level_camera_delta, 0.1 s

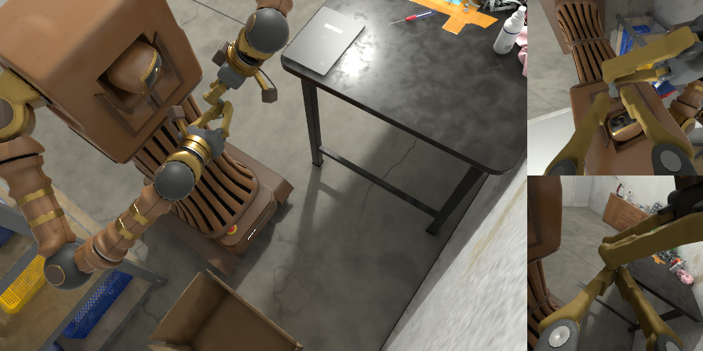R -208 702 478, 33 28 90, 94 -16 -30, 2. L -219 668 498, -66 75 3, -31 -23 -92, 19. Camera 1681, -16 90 41, 99 17 0

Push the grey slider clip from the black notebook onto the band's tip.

R500500500500500500498 L501499500500500500507
